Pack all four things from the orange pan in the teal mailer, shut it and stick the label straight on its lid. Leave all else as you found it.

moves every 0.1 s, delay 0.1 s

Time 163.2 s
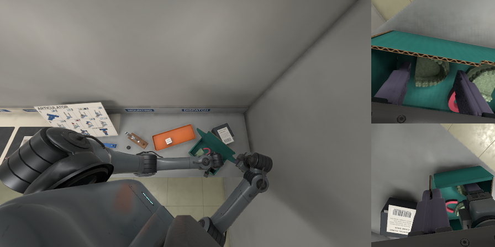C570 R575695260493600507432500427002e521649190 L541728261500600500427500568066e453649254

L487459507501494500497
L475472513503487500500
L462489519505481500500
L454498522506478499500
L453500523506477499500
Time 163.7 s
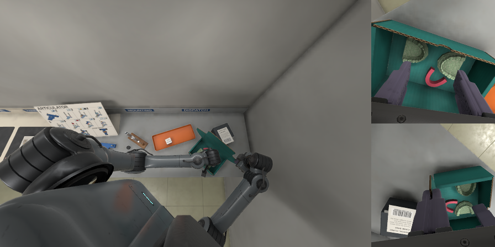C570 R575695260493600507432500427002e521649190 L528713268500600506413497550066e435651260

L453500523505477500497
L454500523505477500500
L454499523506477499500
L454499523506477499500
L454500523506477500500
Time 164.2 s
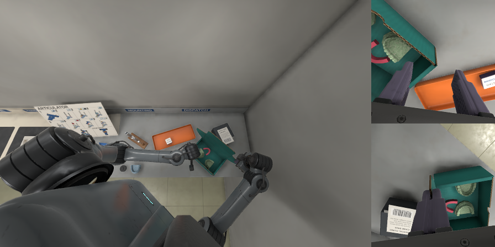C570 R575695260493600507432500427002e521649190 L502713280498599516400496507060e413647269

L453500522506477500500
L454501523506477499500
L455505523506477499500
L462515521504482500500
L471526519503488500500e488500471
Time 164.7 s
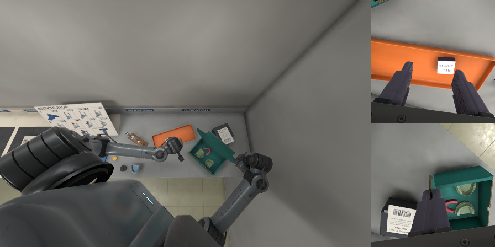C570 R575695260493600507432500427002e521649190 L476714293490597524407499464060e397641270

L482527512e496502473
L492520507e502503483
L498511504500500500500
L500504501
hold
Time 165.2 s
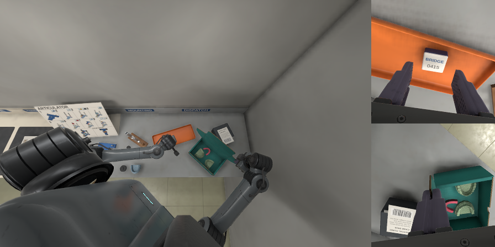C570 R575695260493600507432500427002e521649190 L469725298488596525410500456060e397642261

hold
L499506501500500500497
L498514503500500500497
L498519503
L498520505
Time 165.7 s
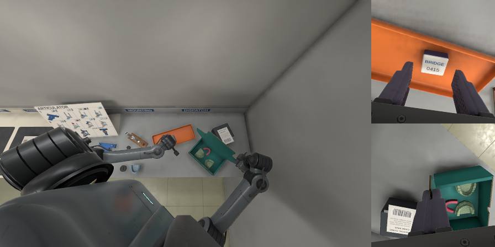C570 R575695260493600507432500427002e521649190 L469729299488596525410500457058e399644257

L498518504
L498514503500500500497
L499507502
L500502501500500500497
hold
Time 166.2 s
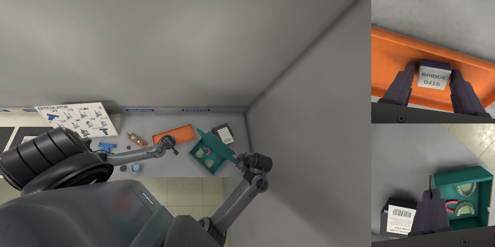C570 R575695260493600507432500427002e521649190 L468736300488596525410500457051e402645254

L500500500500500500497
hold
L500500500500500500497
hold
L500500500500500500497
